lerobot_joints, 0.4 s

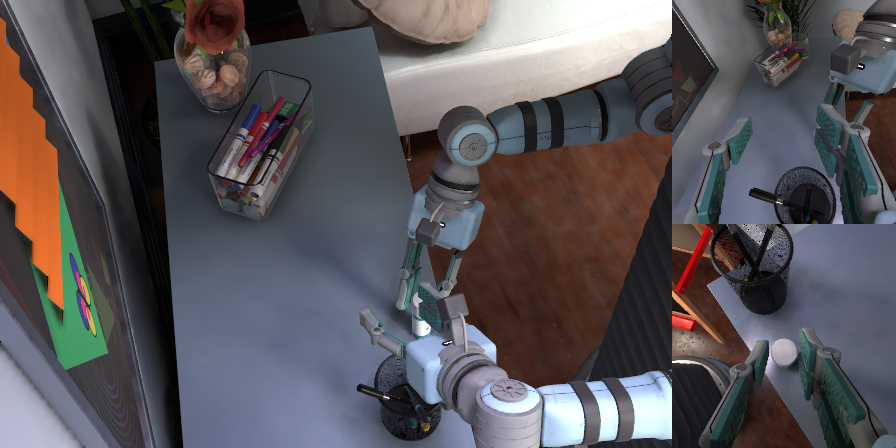R joints 21 -1 71 -153 72 -58, 484 -100 758, 32 45 -83, 81 -58 0, 30. L joints 33 -5 64 53 -74 93, 530 -14 892, 30 -82 -48, -95 -22 -22, 64. Torso joints 368. Camera 619 504 1894, -3 -55 -84, -99 16 -7
{"right_j1.pos": 20.7, "right_j2.pos": -1.0, "right_j3.pos": 70.7, "right_j4.pos": -152.5, "right_j5.pos": 72.2, "right_j6.pos": -58.1, "right_grip.pos": 25, "left_j1.pos": 32.6, "left_j2.pos": -4.9, "left_j3.pos": 63.7, "left_j4.pos": 53.3, "left_j5.pos": -74.0, "left_j6.pos": 92.5, "left_grip.pos": 53, "t1.pos": 368.1}

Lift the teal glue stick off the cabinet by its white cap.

{"right_j1.pos": 20.6, "right_j2.pos": -1.0, "right_j3.pos": 72.7, "right_j4.pos": -152.8, "right_j5.pos": 73.9, "right_j6.pos": -57.2, "right_grip.pos": 0, "left_j1.pos": 32.5, "left_j2.pos": -4.9, "left_j3.pos": 63.7, "left_j4.pos": 53.3, "left_j5.pos": -74.0, "left_j6.pos": 92.6, "left_grip.pos": 53, "t1.pos": 368.1}
